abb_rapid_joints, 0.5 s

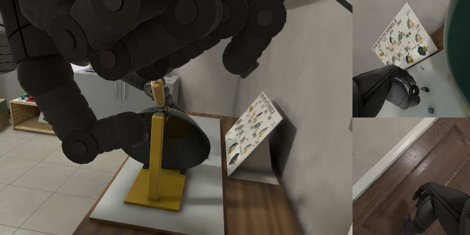R joints 68 55 -34 113 38 -72 40, 603 -278 507, 64 0 -77, 77 0 64, 23, tips 13 15 91, 14 64 91, 5 36 62, -9 33 56, -18 33 50. L joints 87 84 -110 80 67 -36 36, 486 608 145, -3 8 -100, -91 -42 -1, 23, tips 12 -21 104, 20 -56 105, 5 -57 105, -8 -35 51, -18 -34 46. Torso joints 785. Base. Camera 608 -370 538, -12 94 -33, 98 15 8
T_ROB_R: MoveAbsJ [67.7,54.9,-33.5,113.2,37.8,-72.2,40.2], vmax, fine, tool0;
T_ROB_R: g_MoveTo 22.8;
T_ROB_R: Set_thumb [13.3,14.7,90.6];
T_ROB_R: Set_index [13.7,63.9,91.1];
T_ROB_R: Set_middle [5.3,36.4,62.1];
T_ROB_R: Set_ring [-8.6,33.4,55.9];
T_ROB_R: Set_little [-17.8,33.2,50.3];
T_ROB_L: MoveAbsJ [87.4,84.0,-110.3,79.9,66.5,-35.6,36.3], vmax, fine, tool0;
T_ROB_L: g_MoveTo 23.2;
T_ROB_L: Set_thumb [11.9,-20.8,104.4];
T_ROB_L: Set_index [19.8,-56.0,105.2];
T_ROB_L: Set_middle [5.3,-57.2,105.1];
T_ROB_L: Set_ring [-8.0,-34.5,50.9];
T_ROB_L: Set_little [-18.0,-33.7,45.8];
Set_torso [785.0];
Set_base [0.0,0.0,0.0];

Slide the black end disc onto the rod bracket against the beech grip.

T_ROB_R: g_MoveTo 23.2;
T_ROB_R: Set_index [13.4,64.8,92.0];
T_ROB_R: Set_middle [5.3,36.7,61.9];
T_ROB_R: Set_ring [-8.6,33.3,55.8];
T_ROB_R: Set_little [-17.5,33.2,50.5];
T_ROB_L: MoveAbsJ [98.5,81.1,-98.8,87.4,64.9,-60.3,25.0], vmax, fine, tool0;
T_ROB_L: g_MoveTo 8.3;
T_ROB_L: Set_thumb [11.5,-27.9,103.3];
T_ROB_L: Set_index [19.2,-53.2,104.6];
T_ROB_L: Set_middle [5.3,-54.2,104.6];
T_ROB_L: Set_ring [-8.0,-35.2,49.2];
T_ROB_L: Set_little [-17.9,-34.1,45.3];
Set_base [0.0,0.1,0.0];
